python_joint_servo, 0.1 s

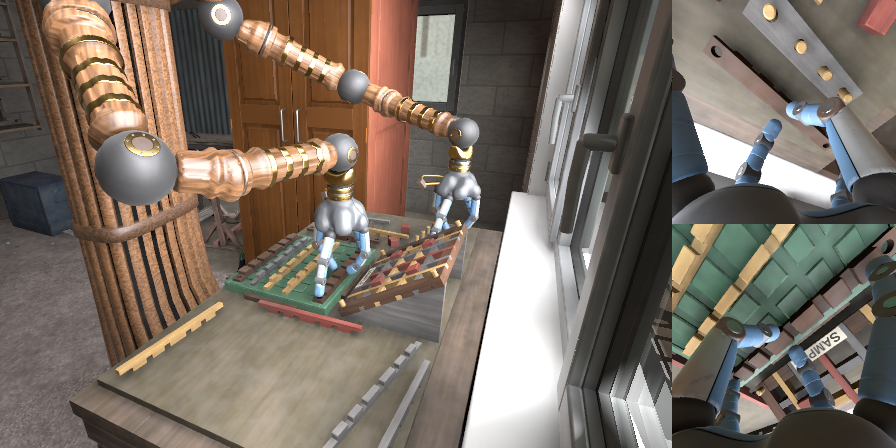R joints 42 55 -103 105 53 -86 73, 569 -73 66, 1 3 -100, 100 -10 0, 25, tips 0 -22 178, 123 0 173, 0 23 178, -119 0 175. L joints 34 63 -89 61 66 -77 12, 808 263 64, 0 0 -100, -95 30 0, 16, tips 0 18 179, 146 0 158, 0 -18 178, -146 0 158. Torso joints 458. Base. Camera 845 -893 531, -31 87 -38, 94 33 -1
right.servo_j([0.733, 0.954, -1.799, 1.830, 0.922, -1.504, 1.276])
right.gripper.move(0.025)
right.move_thumb(0.000, -0.022, 0.178)
right.move_index(0.123, 0.000, 0.173)
right.move_middle(0.000, 0.023, 0.178)
right.move_ring(-0.119, 0.000, 0.175)
left.servo_j([0.587, 1.104, -1.561, 1.062, 1.148, -1.352, 0.210])
left.gripper.move(0.016)
left.move_thumb(0.000, 0.018, 0.179)
left.move_index(0.146, 0.000, 0.158)
left.move_middle(0.000, -0.018, 0.178)
left.move_ring(-0.146, 0.000, 0.158)
torso.move(0.458)
base.move(0.000, 0.000, 0.000)

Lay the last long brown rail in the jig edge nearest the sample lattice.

right.servo_j([0.755, 0.982, -1.787, 1.873, 0.952, -1.529, 1.289])
right.move_index(0.134, 0.000, 0.166)
right.move_ring(-0.132, 0.000, 0.168)
left.servo_j([0.589, 1.105, -1.561, 1.065, 1.148, -1.353, 0.212])
left.move_middle(0.000, -0.017, 0.179)
